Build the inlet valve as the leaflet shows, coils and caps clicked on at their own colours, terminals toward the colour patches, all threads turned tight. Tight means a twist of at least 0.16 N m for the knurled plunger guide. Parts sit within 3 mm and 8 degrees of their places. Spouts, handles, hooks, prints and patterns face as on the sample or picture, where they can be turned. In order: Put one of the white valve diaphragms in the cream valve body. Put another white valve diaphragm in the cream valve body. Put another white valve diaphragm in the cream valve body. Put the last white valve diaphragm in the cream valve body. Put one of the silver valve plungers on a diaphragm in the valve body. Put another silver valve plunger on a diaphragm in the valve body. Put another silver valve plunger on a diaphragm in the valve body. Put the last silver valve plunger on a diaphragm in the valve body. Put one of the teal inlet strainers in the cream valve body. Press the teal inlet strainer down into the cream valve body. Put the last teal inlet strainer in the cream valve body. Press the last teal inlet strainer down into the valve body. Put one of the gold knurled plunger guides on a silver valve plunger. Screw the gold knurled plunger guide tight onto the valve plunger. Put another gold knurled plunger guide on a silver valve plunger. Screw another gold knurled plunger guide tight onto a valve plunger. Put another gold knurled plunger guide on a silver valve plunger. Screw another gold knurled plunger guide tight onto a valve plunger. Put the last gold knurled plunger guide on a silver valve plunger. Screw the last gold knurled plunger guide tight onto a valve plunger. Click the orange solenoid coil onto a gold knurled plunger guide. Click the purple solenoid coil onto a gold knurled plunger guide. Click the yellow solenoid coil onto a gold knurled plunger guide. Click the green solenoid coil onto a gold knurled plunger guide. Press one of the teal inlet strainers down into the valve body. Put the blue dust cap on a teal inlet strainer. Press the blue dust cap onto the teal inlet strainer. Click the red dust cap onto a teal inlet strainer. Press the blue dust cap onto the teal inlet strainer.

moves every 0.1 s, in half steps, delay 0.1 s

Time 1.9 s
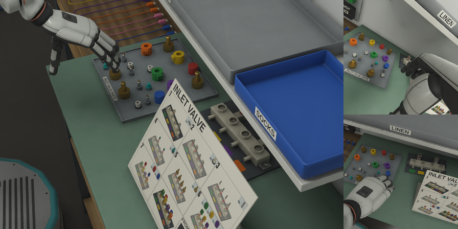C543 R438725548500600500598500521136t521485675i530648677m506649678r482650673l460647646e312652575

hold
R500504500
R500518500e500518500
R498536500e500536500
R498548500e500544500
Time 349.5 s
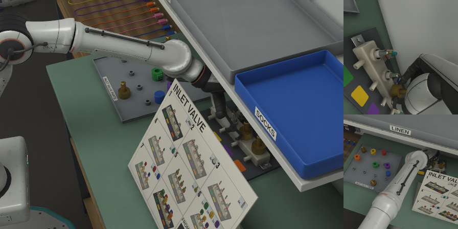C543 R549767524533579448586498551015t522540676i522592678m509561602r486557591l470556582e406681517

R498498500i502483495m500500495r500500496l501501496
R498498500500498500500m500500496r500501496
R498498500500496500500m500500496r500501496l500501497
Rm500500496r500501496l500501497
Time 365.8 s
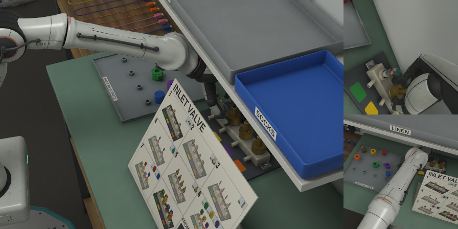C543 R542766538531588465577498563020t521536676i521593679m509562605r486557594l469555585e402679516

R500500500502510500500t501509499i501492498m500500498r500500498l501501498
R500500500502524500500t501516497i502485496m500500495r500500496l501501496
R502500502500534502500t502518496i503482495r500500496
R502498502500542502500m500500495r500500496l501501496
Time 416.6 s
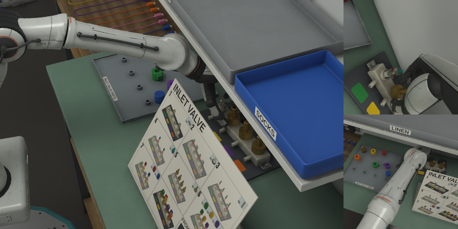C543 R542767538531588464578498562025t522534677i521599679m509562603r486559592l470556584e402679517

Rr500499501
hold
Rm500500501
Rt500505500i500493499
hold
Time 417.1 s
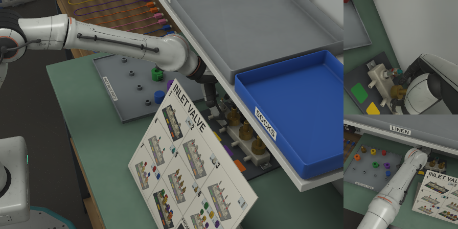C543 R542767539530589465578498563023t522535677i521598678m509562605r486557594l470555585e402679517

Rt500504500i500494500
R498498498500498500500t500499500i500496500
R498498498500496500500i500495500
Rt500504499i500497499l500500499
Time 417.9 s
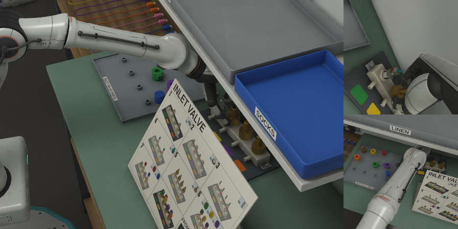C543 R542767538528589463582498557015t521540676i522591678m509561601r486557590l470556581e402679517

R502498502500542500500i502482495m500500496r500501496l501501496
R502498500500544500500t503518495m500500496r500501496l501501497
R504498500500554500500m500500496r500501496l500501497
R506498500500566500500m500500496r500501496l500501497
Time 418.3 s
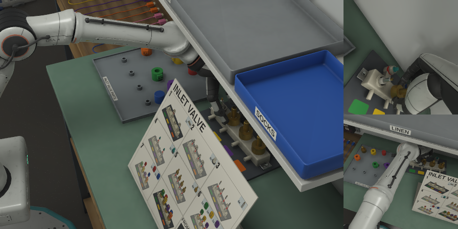C543 R542767538514590458596498527015t521540676i522591678m509562596r486558585l470557577e406682522

R506498500500570500500m500500496r500501496l500501497
R506498498500570500500m500501496l500501497
R506498498498564500500r499502498l500501498
R504498498498554500500i502483495m500502498r499502498
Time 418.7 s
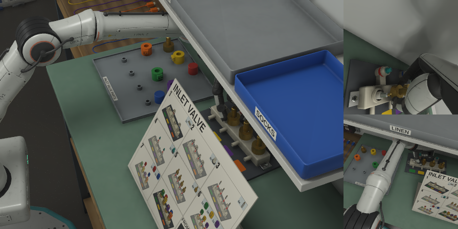C543 R543766538492590458597497475016t521539676i522590678m510563590r486559581l469559573e417693530

R502498498498542500500
R500498498498524500500
hold
Rt504515496i502486496r500501499
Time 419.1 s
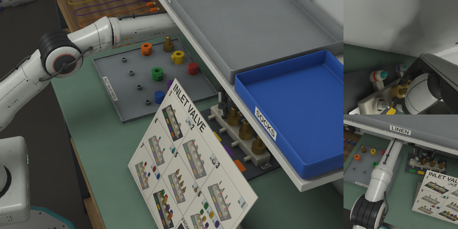C543 R543767538482590461587496451017t520539676i522590678m510564589r485561580l469559572e427706536

Rt504513497i502488497
Rt503511498i502490498
Rt500504499i500496499
Rt499500500i499500500r500499500
R496498498500484500500t500499500i500501500
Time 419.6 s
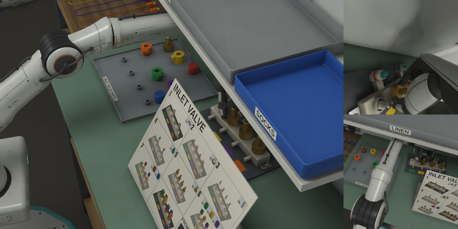C543 R543766538482590461587497451018t521538676i522592678m510564589r486561579l469559572e427707536

R494498498500466500500t500498500i500501500
R492496500500450500500t500498500i500502500
R492498500500440500500t499496499i500503499
R490498500500432500500i500503499
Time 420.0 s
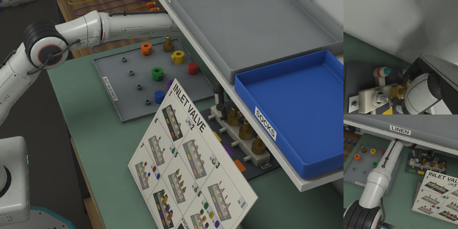C543 R543766538492589456598498478022t521536677i521594678m510564589r486560580l469559572e420697533

R490498498500426500500t500499500i500503500m500499503r500499502l500499502
R490498498502430498500m500498509r500498506l501498505
R490498496502440498500m499497511r500499505l500498504
R492500496502448500500i500501500m499497507r500499509l501498507
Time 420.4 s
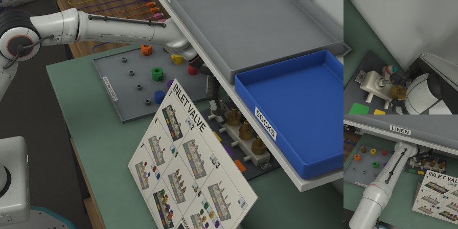C543 R542767538515588456596498529025t521534676i521598678m510562596r486558584l469557576e408683524

R494498496502454500500m500499505r500499507l501500505
R496498494502462500500m500500503r500499506l501500504
R496496494502468498500m500501503r500500503l500500502
R498498496504482500500m500501502r500500502l500500502
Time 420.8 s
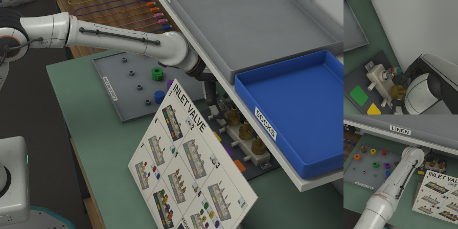C543 R542767538528588462581499559024t521534676i521599678m509560602r486557592l470556582e403679518

R498498498504494500500m500501502l500500502
Rm500501502
Rl501499501
Rt501503500i500497500
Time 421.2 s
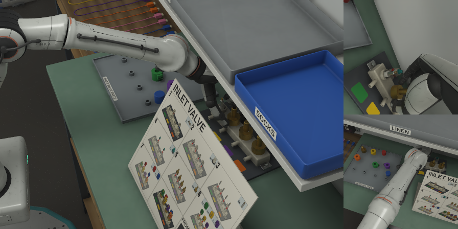C543 R542767538531589465578498563025t521534676i521599678m509561605r486557594l469556584e402679517

Rt501504500i500496500
Rt500504500i500496500
Rt500503500i500495500
Rt500498500i500495500
Rt500498500i500495500
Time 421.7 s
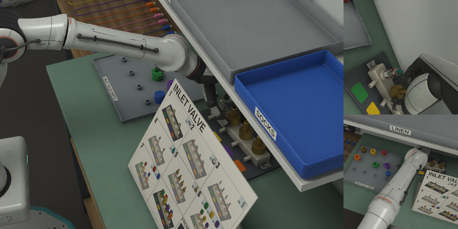C543 R542767538531589465578498563019t521538676i522594678m509561605r486557594l470555584e402679516

Rt500503499i500496499
Rt501511498i501491497m500500497r500500496l500501497
Rt501515497i502487496m500500495l501500496
Rt501512498i502488497r500500496l501501496
Rt501512498m500500495r500500496l501501496
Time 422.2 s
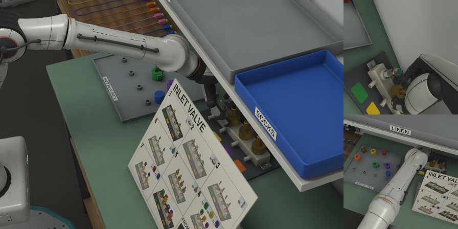C543 R542767538531589465578498563016t521539676i522592678m509562602r486557591l470556582e402679516

Ri501487497m500500496r500500496
R498498498500498500500t501512497m500500496r500501496l500501497
R498498498500496500500t501513497m500500496r500501496l500501497
R500498498500500500500t501514497i502485496m500500496r499501496l500501497
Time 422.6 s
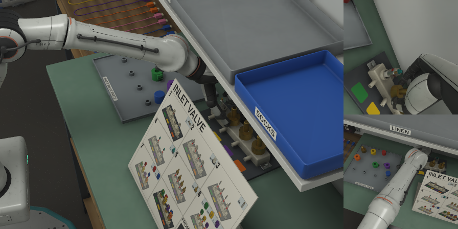C543 R542767538531589466577498563016t521539676i522592678m510562596r486557586l470557577e402679516

R500498500500514500500t502515496i503483495m500500496r499501496l500501497
R502498500500528500500t502516496m500501496
R502498502500536500500i503482495r500502498l500501498
R502498502500542500500t501516496m500502498
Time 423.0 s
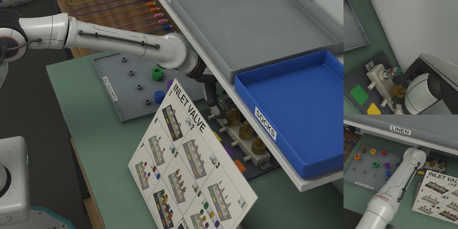C543 R542767538527589463583498556016t522540676i522592678m510562591r486558581l469559573e403679518

R504498502500544500500
R504498500500550500500r499502499
R506498500500562500500
R508498500500570500500
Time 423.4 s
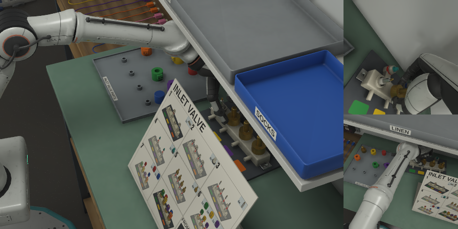C543 R542767538513590457597498525017t522540676i522592678m510564589r486560580l469560572e407683523

R506498500500570498500
R506498498498566498500
R504498498498558500500
R504498498500548500500
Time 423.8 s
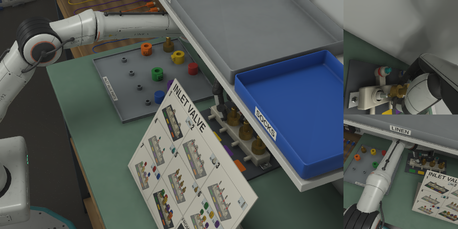C543 R543766538491590458596497474017t522539676i522591678m510564589r485561579l469560572e419695532

R500498498500530500500
hold
hold
hold
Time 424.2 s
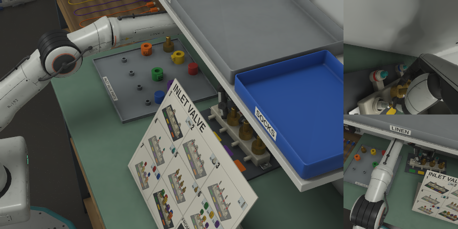C543 R543767538482591462587497451017t521539676i522591678m510564589r485561579l469560572e427706536

R498498500498502500500t501511497i501489497
R498498498498500500500t500503499i500497499
R496498500500484502500t500499500i500501500
R496498500500466502500t500499500i500501500
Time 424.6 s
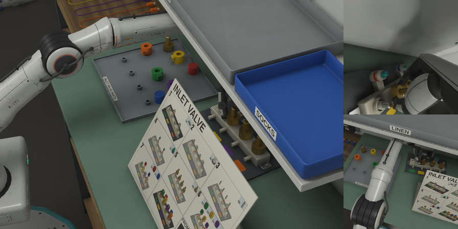C543 R543767538482590461587496451018t521539676i522592678m510564589r485561579l469560572e427707536

R494498498498448500500t500498500i501501500
R490498500500436500500t500497500i500502500
R488496501500428500500t500496500i500504500
R490498498500426498500t500498500i500504500m500499505r500499502l500499502
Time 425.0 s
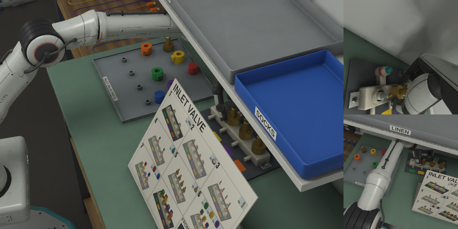C543 R543767538495589455599498485021t521536676i522594678m510564589r485561579l469560572e417693530

R490500496502432498500m499499508r500500505l501497507
R490498496504444500500i499502500m499499508r501498505l500498505
R492498496504450500500m499500508r501497509l501498508
R494498496502454498500m500500503r500498507
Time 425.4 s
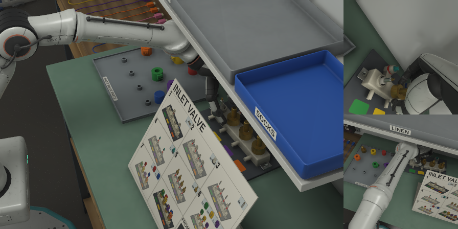C543 R542767538517588457594499535025t521534676i522598678m509563596r486560584l469557577e406682522

R496498494502460498500m500500503r499501505l501498504
R498496494502470500500m500500503r500500503l501500502
R500496496502484500500r500499502
Rm500500503
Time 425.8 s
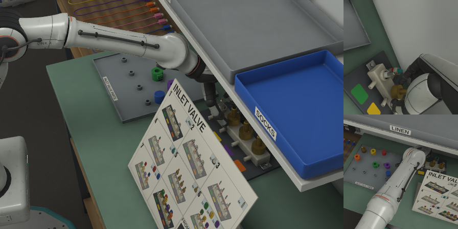C543 R542767538530588463579499561025t521534676i521599678m509562601r486558592l470555583e402679517

Rm500500503r500499501l500500501
R498498498
Rt500503501i500496500
Rt500504501i500495500
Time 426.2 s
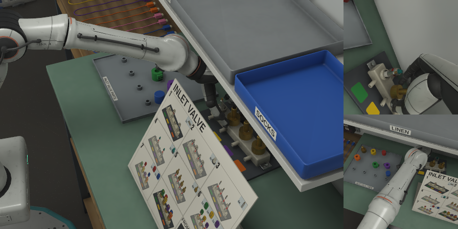C543 R542767538531588465578498563025t521534676i521599678m509562605r486557594l470555585e402679517

Rt500504500i500494500
Rt500506500i500494500
Rt500501500i500494500
Rt500502499i500498499
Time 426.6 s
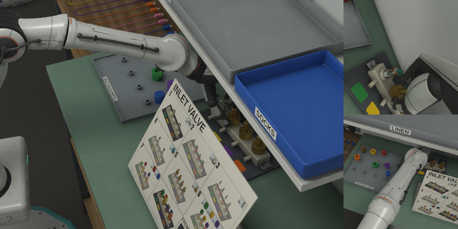C543 R542767538530588465578498563018t521538677i522593679m509562605r486557594l470555585e402679517

Rt501509498i501492498m500500499r500501498l501500498
Rt502516496i502485496m500500495r500500496l501500496
Rt502520495i503481495r500500496
Rm500500495r500500496l501501496
R498498500500498500500t501520495i502481494m500500496r500500496l501501496
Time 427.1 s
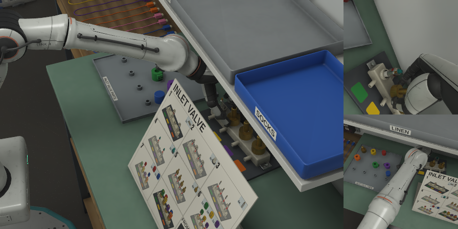C543 R542767538530588465578498563016t521540677i522591678m509562600r486557590l470556581e402679517

R498498500500496500500m500500496r500500496
R498498500502500500500m500500496r500501496l500501497
R498498500502514500500m500500496r500501496l500501497
R500498500500528500500i503482495m500500496r499501496l500501497
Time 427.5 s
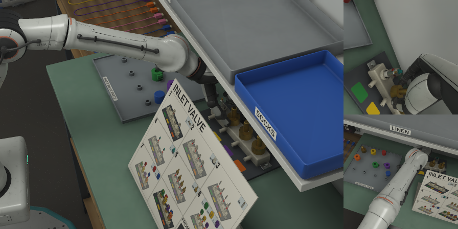C543 R542767538530589465578498562015t520540677i521591678m509563595r486557585l470557576e402679516

R502498502500538500500t503520495m500500496r499501497l500501497
R502498502500542500500
R504498502500544500500m500501497r500502498l500501498
R504498500500552500500
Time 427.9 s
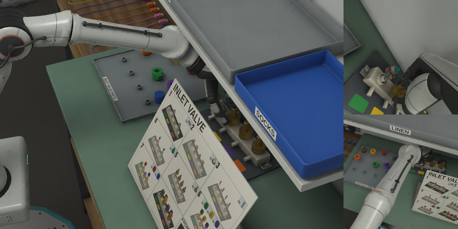C543 R542767538519589459592498538015t520540677i522591678m509563590r486558581l469559573e404681520

R506498500500564500500
R506498500500570500500r499502499
R506498500500572500500
R506498498498568500500
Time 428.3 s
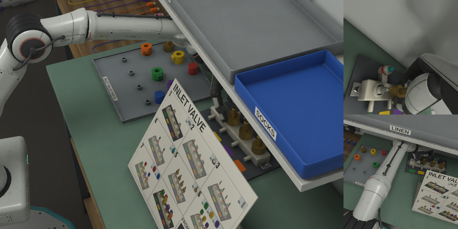C543 R543767538498590457600498491016t520540677i522591678m509564589r486561579l469559572e413688527

R504498498498558500500
R504498498498546500500
R502498498498528500500
R498498498498510500500
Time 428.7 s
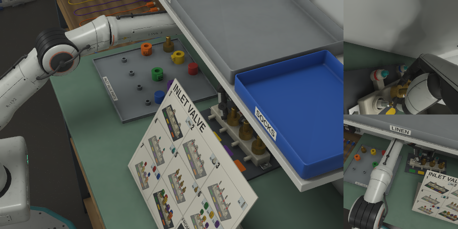C543 R543767538482591461588497453016t519539677i522590678m509564589r485561579l469559572e426704535

Rt505520495
hold
Rt504517496i502485496
Rt501507498i501494498
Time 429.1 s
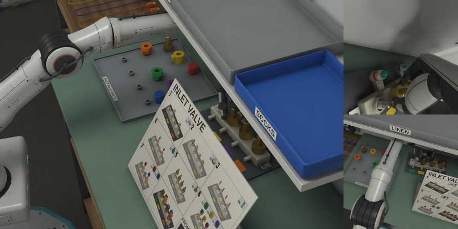C543 R543767538482590461587497451016t520540677i522590678m509563589r485561579l469559572e427707536

Rt499500500i500501500
R498498500500488500500t500499500
R496498500500470500500t500498500i500501500
R494498500500452500500t500498500i500501500
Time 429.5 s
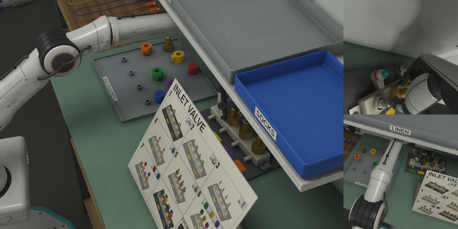C543 R543767538484590459591497458019t520537677i522593678m509564589r485561579l469559572e426705536

R492498500500440500500t500496500i500504500m500500501r500500501l500500501
R490498498500432500500t501496500i500506500m500499508r500499502l500499502
R488498499500426500500t501498500m500497510r500497509l501497507
R490498498502430498500t501500500i500502500m500498510r500498506l502496507
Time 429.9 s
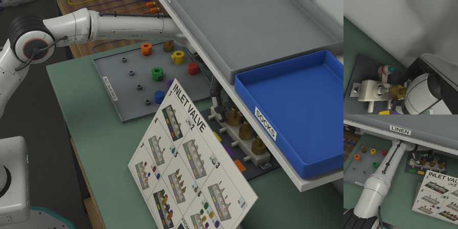C543 R543767538503589454600499503026t521533677i522598678m509562594r486560581l468558574e414689528

R490498496502440498500m500500503r501496506l501498507
R492498496502448500500t500501500m500500503r500498505l501500505
R494498496502452500500m499500503l500501504
R496496494502460498500l501500502
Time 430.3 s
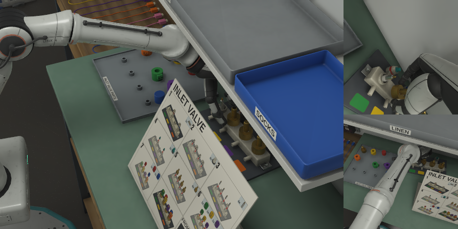C543 R542767539522588459589499546025t521534677i522599678m509561601r486556591l470556583e405681521

R496496494504468498500m500501503r500501502
R498498496504482500500r500501502l501500501
R500498496502494500500m500501502
hold
